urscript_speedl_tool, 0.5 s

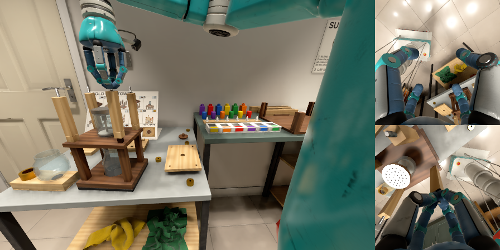R -186 11 319, 1 100 -7, 21 -7 -98, 0, tips 0 -4 121, 6 0 122, 0 9 123, -6 0 122. L -382 -44 -189, 0 100 0, -98 0 -18, 77, tips 0 45 123, 45 0 123, 0 -46 123, -46 0 123. Base. Head -50 20. Camera 334, 0 34 94, 100 0 0

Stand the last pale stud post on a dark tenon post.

speedl(in_tool([0.000, -0.003, 0.034, 0.00, 0.00, 0.00]), a=5) # right
rq_move(255) # right
set_thumb([0.000, 0.000, 0.000]) # right
set_index([0.000, 0.000, 0.000]) # right
set_middle([0.000, 0.000, 0.000]) # right
set_ring([0.000, 0.000, 0.000]) # right
speedl(in_tool([0.000, 0.000, 0.000, 0.00, 0.00, 0.00]), a=5) # left
rq_move(98) # left
set_thumb([0.000, 0.000, 0.000]) # left
set_index([0.000, 0.000, 0.000]) # left
set_middle([0.000, 0.000, 0.000]) # left
set_ring([0.000, 0.000, 0.000]) # left
set_base([0.000, 0.000, 0.000])
set_head([0.00, 0.00])
